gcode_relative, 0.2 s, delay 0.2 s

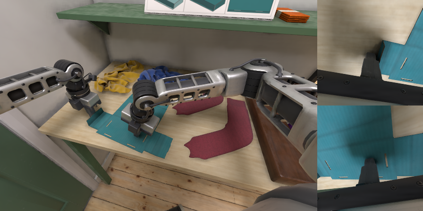R 403 -38 14, 17 18 -97, -66 -71 -25, 0. L 550 120 12, 0 0 -100, -68 -73 0, 0. Base. Head -19 45. Camera 116 -26 429, 68 -23 -70, -32 -95 0

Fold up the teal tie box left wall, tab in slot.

T2 G91 G1 X-1.2 Y-1.5 Z4.0
